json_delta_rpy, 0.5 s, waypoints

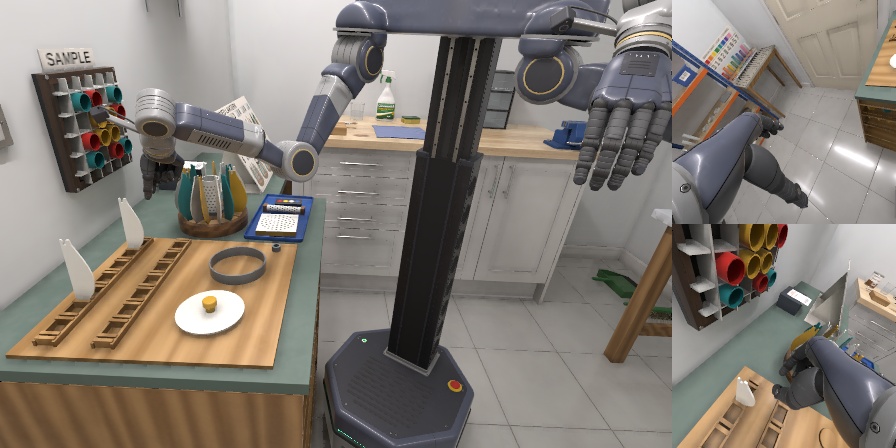R 499 -490 158, 19 -22 -96, -76 -65 0, 6, tips 15 32 125, 16 62 125, 7 44 74, -10 40 66, -22 39 59. L 361 312 358, 0 0 -100, -100 0 0, 96, tips 15 12 123, 21 -106 124, 4 -106 125, -13 -107 122, -28 -104 102. Base. Camera 931 288 485, -76 -48 -44, -55 83 5

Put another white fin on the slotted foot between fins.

{"right": {"position": {"x": 46.3, "y": -10.0, "z": -35.7}, "rotation": {"roll": 1.4, "pitch": 1.3, "yaw": -7.6}, "thumb": {"thumb_x": 0.0, "thumb_y": -0.2, "thumb_z": -0.5}, "index": {"index_x": -0.1, "index_y": 0.7, "index_z": 0.5}, "middle": {"middle_x": 0.0, "middle_y": 0.1, "middle_z": -0.3}, "ring": {"ring_x": -0.1, "ring_y": 0.1, "ring_z": -0.8}, "little": {"little_x": 0.2, "little_y": 0.0, "little_z": 0.1}}, "left": {"position": {"x": 0.0, "y": -0.1, "z": 0.0}}, "base": {"forward": 0.1, "left": 0.1, "turn_left": 0.0}}
